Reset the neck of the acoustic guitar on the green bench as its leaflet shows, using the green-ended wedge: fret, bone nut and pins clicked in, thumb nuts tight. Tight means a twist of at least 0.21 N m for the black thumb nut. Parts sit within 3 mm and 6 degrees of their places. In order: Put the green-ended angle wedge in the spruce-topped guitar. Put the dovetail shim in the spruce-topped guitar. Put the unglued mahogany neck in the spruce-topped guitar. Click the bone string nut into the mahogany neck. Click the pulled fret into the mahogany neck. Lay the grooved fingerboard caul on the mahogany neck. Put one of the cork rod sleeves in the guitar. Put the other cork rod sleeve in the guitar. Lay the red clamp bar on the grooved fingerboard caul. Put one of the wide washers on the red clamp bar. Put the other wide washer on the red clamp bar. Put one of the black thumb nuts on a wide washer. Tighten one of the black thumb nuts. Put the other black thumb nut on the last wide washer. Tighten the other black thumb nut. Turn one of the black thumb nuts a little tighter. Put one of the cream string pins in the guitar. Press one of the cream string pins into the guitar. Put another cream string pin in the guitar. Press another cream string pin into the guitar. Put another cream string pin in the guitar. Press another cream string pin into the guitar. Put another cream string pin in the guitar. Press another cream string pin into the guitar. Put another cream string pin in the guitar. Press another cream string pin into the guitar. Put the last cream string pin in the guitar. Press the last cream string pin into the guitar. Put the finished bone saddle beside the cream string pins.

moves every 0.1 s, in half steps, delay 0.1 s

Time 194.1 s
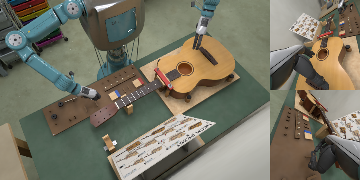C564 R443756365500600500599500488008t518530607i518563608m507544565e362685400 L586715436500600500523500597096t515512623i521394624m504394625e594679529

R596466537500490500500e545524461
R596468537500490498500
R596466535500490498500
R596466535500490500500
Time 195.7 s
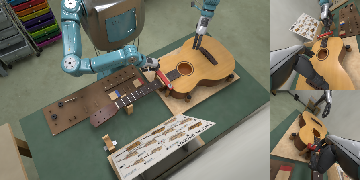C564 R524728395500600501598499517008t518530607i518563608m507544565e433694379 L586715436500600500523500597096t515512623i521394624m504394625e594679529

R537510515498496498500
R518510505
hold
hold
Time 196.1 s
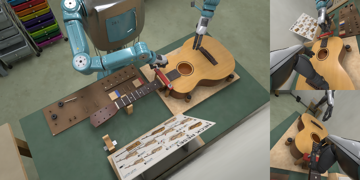C564 R532729398501600500598499520008t518530607i518563608m507544565e438694380 L586715436500600500523500597096t515512623i521394624m504394625e594679529

hold
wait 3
R500506500
R500512500
R500514500
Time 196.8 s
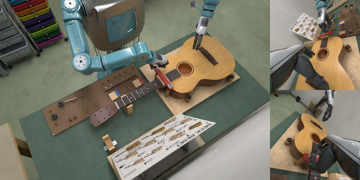C564 R532730398501600500598499520008t518530607i518563608m507544565e438695380 L586715436500600500523500597096t515512623i521394624m504394625e594679529

R498512500e498500500
R498516500e496500500
R500520500
R500524500
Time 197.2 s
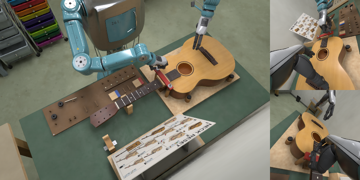C564 R532733398501600500598499520008t518530607i518563608m507544565e438696380 L586715436500600500523500597096t515512623i521394624m504394625e594679529

R500520500
R500512500
hold
hold
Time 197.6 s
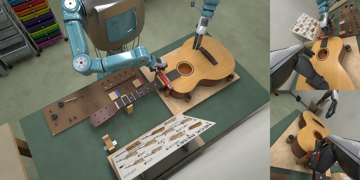C564 R532737398501600500598499520008t518530607i518563608m507544565e437697381 L586715436500600500523500597096t515512623i521394624m504394625e594679529

hold
Rt500501500i500498499
R500498500t500499500i500499500
Ri500501500
R500496500t500498500i500502500
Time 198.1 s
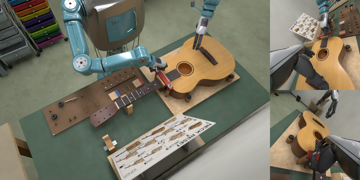C564 R532737398501600500598499520009t517530607i518562608m507544565e437697381 L586715436500600500523500597096t515512623i521394624m504394625e594679529

R500490500t500497500i500503500
R498482500t499493501i499508500m500499504
R488468497t499495501m500500506
R473458492500502500500t499497499m500500506
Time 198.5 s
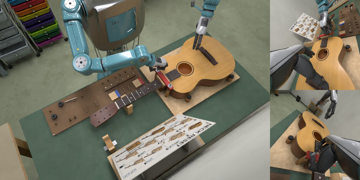C564 R532735398501600500598499520014t517526607i518566608m507544566e437696380 L586715436500600500523500597096t515512623i521394624m504394625e594679529

R441468482500504500500m500500505
R412490476500508500500t500500499
R396510470500510502500
R394522470500508502500i500499499m500500501
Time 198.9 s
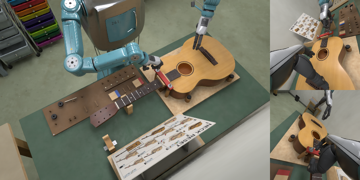C564 R520729395502600500599498516019t516523606i517571608m507544573e426694378 L586715436500600500523500597096t515512623i521394624m504394625e594679529

R394526470502508502500
R394526470502510502500e385494514
R394526470500510500500
R394528470500508500500
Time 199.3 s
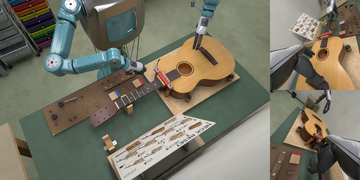C564 R494734387501600500600499508019t517523606i517570607m507544574e396694381 L586715436500600500523500597096t515512623i521394624m504394625e594679529

R394526470502508502500
R394526470502510502500
R394528470500510502500
R394528470500508502500
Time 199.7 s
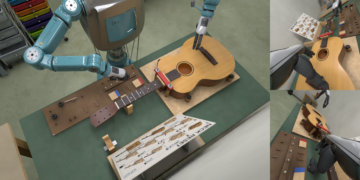C564 R472740382501600500600499502019t517523606i517570607m507544574e374689391 L586715436500600500523500597096t515512623i521394624m504394625e594679529

R394526468500508502500
R394526468500510500500
R394526470500510500500
R394526470502510502500
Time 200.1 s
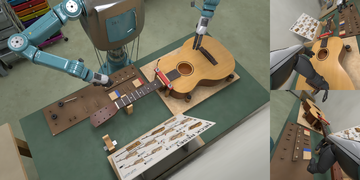C564 R452745376501600500600499496019t517523606i517570607m507544574e362682400 L586715436500600500523500597096t515512623i521394624m504394625e594679529

R394526470502510502500
R394528470500508502500
R392526470500508500500
R392526470500508500500
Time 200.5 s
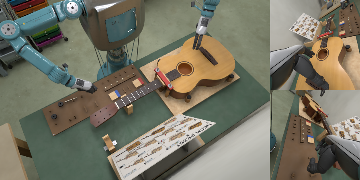C564 R426751369500600500599500488019t517523606i517570607m507544574e353671412 L586715436500600500523500597096t515512623i521394624m504394625e594679529

R394526470500510502500e484490529
R396526470500510502500e488498521
R398526471500508500500
R402526473500508502500
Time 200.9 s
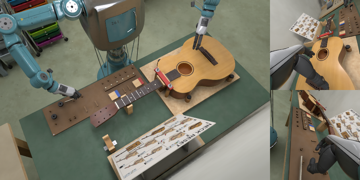C564 R406756364500600501598500482019t517523606i517570607m507544574e351670416 L586715436500600500523500597096t515512623i521394624m504394625e594679529

R422520476500506502500
R445514484500504502500
R473506492
R490502497
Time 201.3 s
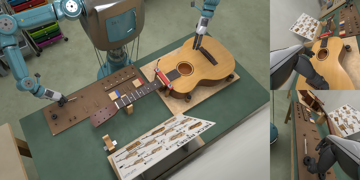C564 R388760359500600501597500477019t517523606i517570607m507544574e350671416 L586715436500600500523500597096t515512623i521394624m504394625e594679529

hold
hold
Ri500500501
Rt501498503i499504506m499500504
Rt501489513i500515515m499501521
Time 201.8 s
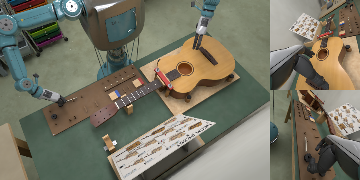C564 R388760359499600501597501477019t517523607i517571609m506544575e350671416 L586715436500600500523500597096t515512623i521394624m504394625e594679529

Rt502477517i503527516m498522542
Rt498472514i505528510m500555546
Rt499476506i506520503m501555531
Rt498485500i505509500m502542511
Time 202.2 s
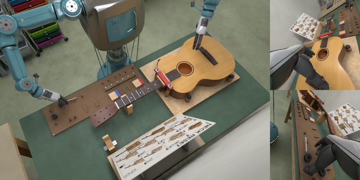C564 R388760359499600501597501477085t516495625i521603625m505587625e350671416 L586715436500600500523500597096t515512623i521394624m504394625e594679529

Rt499493498m501520500
hold
hold
hold
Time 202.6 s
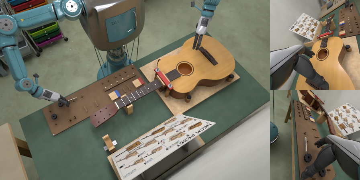C564 R388760359499600501597501477096t516488623i524604625m506606625e350671416 L586715436500600500523500597096t515512623i521394624m504394625e594679529

Ri500502499
hold
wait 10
R500504500t500508502i500499500m500497500
R500508502t500514502i500494500m500492500
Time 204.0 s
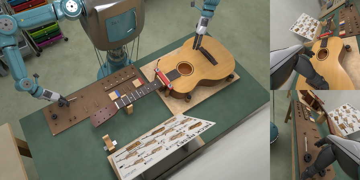C564 R388761359499600501597501477096t516489623i523601626m506606625e350671416 L586715436500600500523500597096t515512623i521394624m504394625e594679529

R500512502t500516501i500491500m500488500
R500514502500500498500t500512500m500488500
R500520502t499510500i501492499m500488500
R500524500498502500500t499512500i501491500m500488500
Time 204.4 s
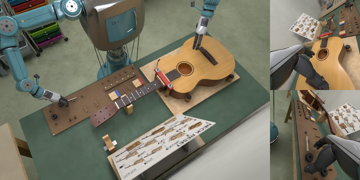C564 R388764359500600501597500477071t515505624i523591626m506592625e351672415 L586715436500600500523500597096t515512623i521394624m504394625e594679529

R500524500t500514500i500490500m500488500
R500522500t500511500i500489500m500488500
R500514500t500502500i500489500m500489500
Rt500502500i500495500m500495500
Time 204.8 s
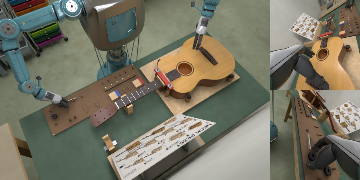C564 R388768359500600500597500476044t515518625i524578626m506577625e352674414 L586715436500600500523500597096t515512623i521394624m504394625e594679529

Rt500498500m500499500
Rt500507499i500497499m500497499
Rt500501500i500496500m500497500
Rt500505500i500494500m500495500
Rt500504500i500495500m500496500
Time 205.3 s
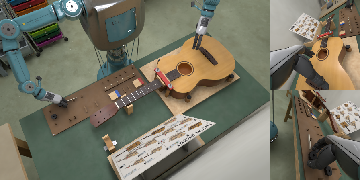C564 R388768359500600500597500476037t515520624i524573625m506573625e352674414 L586715436500600500523500597096t515512623i521394624m504394625e594679529

Ri500494500m500495500
Rt500505500i500494500m500495500
Rt500504500i500495500m500495500
Rt500504500i500494500m500495500
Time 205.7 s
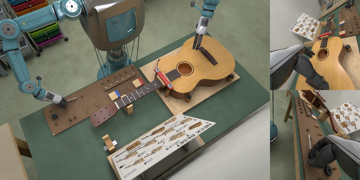C564 R388768359500600500597500476027t515525624i524566626m506567625e352674414 L586715436500600500523500597096t515512623i521394624m504394625e594679529

Rt500499500i500499500m500495500
Rt500507498i499496499m500498499
Rt501515496i499494498m500495498
R500500500t502523493i499491497m500493496
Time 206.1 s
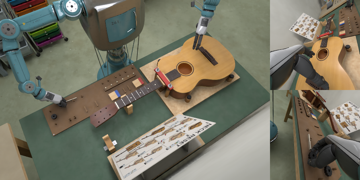C564 R388768359500600500597500476024t515525624i524564626m506565625e352674414 L586715436500600500523500597096t515512623i521394624m504394625e594679529

R500490500t502520494
R500478500t502520494i498490497m500491496
R500470500t502519495
R502472500
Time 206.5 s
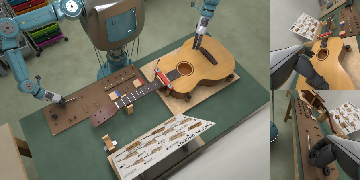C564 R388764359500600500597500476022t515528624i524564625m506565625e351672415 L586715436500600500523500597096t515512623i521394624m504394625e594679529

R500482500
hold
hold
hold
R522492502500498500500
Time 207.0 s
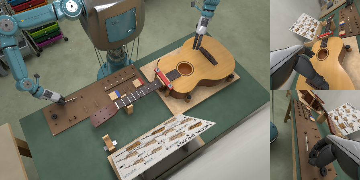C564 R388762359500600500597500476022t515528624i524564625m506565625e350671416 L586715436500600500523500597096t515512623i521394624m504394625e594679529

R548482503500496500500
R576474508500492500500
R593472511500492498500
R603470512500492498500
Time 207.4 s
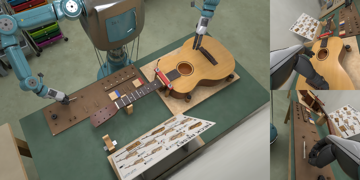C564 R399758360500600500598500480022t515528624i524564625m506565625e351670415 L586715436500600500523500597096t515512623i521394624m504394625e594679529

R608470510500490500500
R608470510500490500500
R610470510500492498500
R609468512500492498500
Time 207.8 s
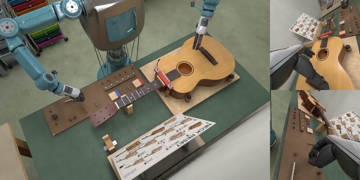C564 R422752362500600500599500487022t515528624i524564625m506565625e355674409 L586715436500600500523500597096t515512623i521394624m504394625e594679529

R607468512500490498500
R608468510500490498500
R608468510500492500500
R608470510500492500500
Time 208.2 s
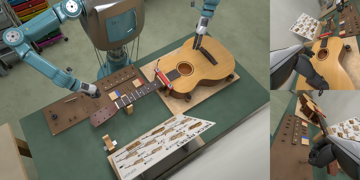C564 R445745364501600500600499494022t515528624i524564625m506565625e363683399 L586715436500600500523500597096t515512623i521394624m504394625e594679529

R608470510500490498500e570530443
R608470510500490498500
R607468512500492500500
R607470512500492500500
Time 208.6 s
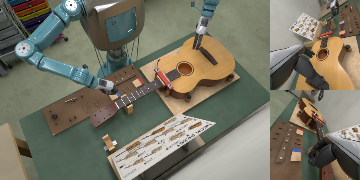C564 R468739366501600500600499500022t515528624i524564625m506565625e379689387 L586715436500600500523499597096t515512623i521394624m504394625e594679529

R608472510498490498500
R610474510498490498500
R609474512500492500500
R609476512500492500500e606496476
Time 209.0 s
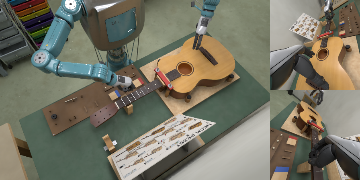C564 R492733368501600500600499507021t515528624i524564625m506565625e401692378 L586715436500600500523500597096t515512623i521394624m504394625e594679529

R610476510500490498500e607490484
R610476510500490498500
R607476512498490500500
R607476512498492500500
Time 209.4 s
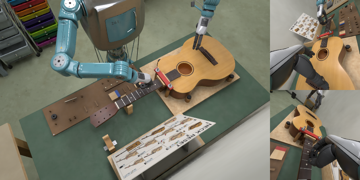C564 R515727370501600501599499514021t515528624i524564625m506565625e425689376 L586715436501600500523500597096t515512623i521394624m504394625e594679529

R610478510498492498500
R608482510498492498500
R600488509498492498500
R576500508498494498500
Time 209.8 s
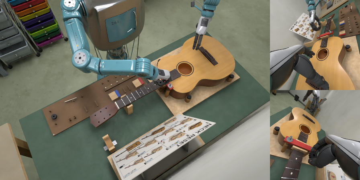C564 R538723372501600500598499520021t515528624i524564625m506565625e449686382 L586715436500600500523499597096t515512623i521394624m504394625e594679529

R548512503500496498500
R522510500
hold
R500500498498500500500
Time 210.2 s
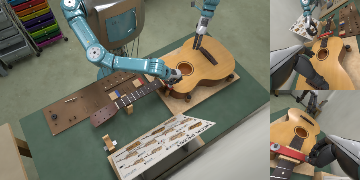C564 R547725373501600501597499523021t515528624i524564625m506565625e456685386 L586715436500600500523500597096t515512623i521394624m504394625e594679529

hold
hold
hold
hold
R500506502498500500500
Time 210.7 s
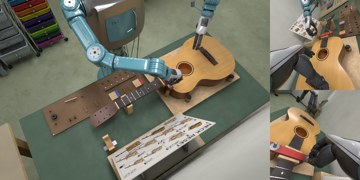C564 R547725373501600500597499523021t515528624i524564625m506565625e456685386 L586715436500600500523500597096t515512623i521394624m504394625e594679529

R500512502t503519494m499490496
R500514500
R500512500
R500514500
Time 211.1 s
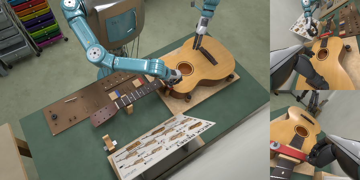C564 R547727373501600499597499523021t516528624i524564625m506565625e456687386 L586715436500600500523500597096t515512623i521394624m504394625e594679529

R500518500
R500520498
R500520500
hold
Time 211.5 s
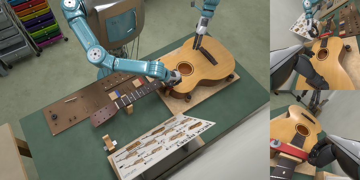C564 R547731373501600499597499523021t516528624i524564625m506565625e456689386 L586715436500600500523500597096t515512623i521394624m504394625e594679529

R500504500t501513497i499493498m500493498
Rt501515496i499492498
Rt501516496m500492498
R500502498500506500500t501519494i499490497m500491496e494494496
R500502498500534502500
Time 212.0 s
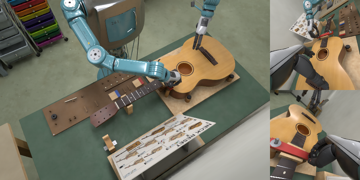C564 R547731373501600499598499522021t516528624i524564625m506565625e455688386 L586715436500600500523500597096t515512623i521394624m504394625e594679529

R500504500500566502500i499491497
R500504500498584500500e477500486
R500502500500590500500
R500502500500592500500
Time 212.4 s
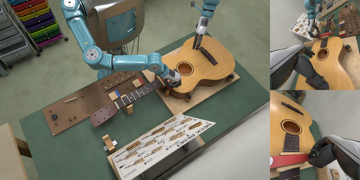C564 R547731373500600498597500475021t515528624i525563625m506565625e452687384 L586715436500600500523500597096t515512623i521394624m504394625e594679529

R502502500500594500500
R502502500500596500500
R502502498500596500500
R500502500498568500500
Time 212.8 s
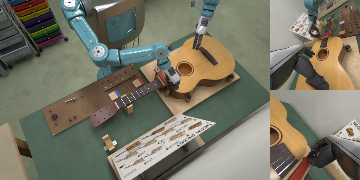C564 R548731373500600500552500415021t515528624i525563625m506565625e461687389 L586715436500600500523500597096t515512623i521394624m504394625e594679529

R500502500498530500500
hold
hold
R500502500500500502500t503517495i498492498m500491497
